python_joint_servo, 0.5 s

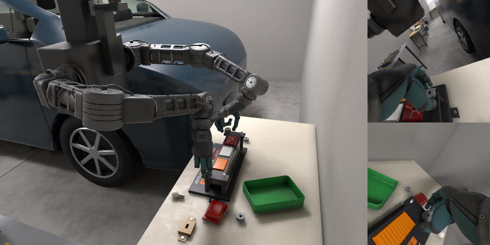R joints 95 28 -108 97 70 -103 142, 540 -169 965, 0 0 -100, 28 -96 0, 34, tips 15 22 124, 24 71 125, 7 72 125, -10 40 66. L joints 87 22 -99 60 124 -100 -122, 540 131 966, 0 0 -100, 94 34 0, 34, tips 15 -22 124, 24 -72 126, 6 -71 125, -10 -40 66. Torso joints 365. Base. Camera 770 -866 1517, -36 82 -45, 93 37 -6
right.servo_j([1.660, 0.490, -1.886, 1.694, 1.219, -1.801, 2.482])
right.gripper.move(0.034)
right.move_thumb(0.015, 0.022, 0.124)
right.move_index(0.024, 0.071, 0.125)
right.move_middle(0.007, 0.072, 0.125)
right.move_ring(-0.010, 0.040, 0.066)
left.servo_j([1.526, 0.383, -1.732, 1.048, 2.171, -1.750, -2.129])
left.gripper.move(0.034)
left.move_thumb(0.015, -0.022, 0.124)
left.move_index(0.024, -0.072, 0.126)
left.move_middle(0.006, -0.071, 0.125)
left.move_ring(-0.010, -0.040, 0.066)
torso.move(0.365)
base.move(0.000, 0.000, 0.000)

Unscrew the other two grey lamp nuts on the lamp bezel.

right.servo_j([1.658, 0.488, -1.885, 1.691, 1.222, -1.805, 2.488])
right.gripper.move(0.016)
right.move_thumb(0.015, 0.030, 0.124)
right.move_index(0.024, 0.061, 0.126)
right.move_middle(0.006, 0.062, 0.125)
left.servo_j([1.526, 0.382, -1.731, 1.047, 2.169, -1.752, -2.132])
left.gripper.move(0.016)
left.move_thumb(0.015, -0.030, 0.124)
left.move_index(0.024, -0.059, 0.126)
left.move_middle(0.006, -0.061, 0.125)
left.move_ring(-0.010, -0.041, 0.066)
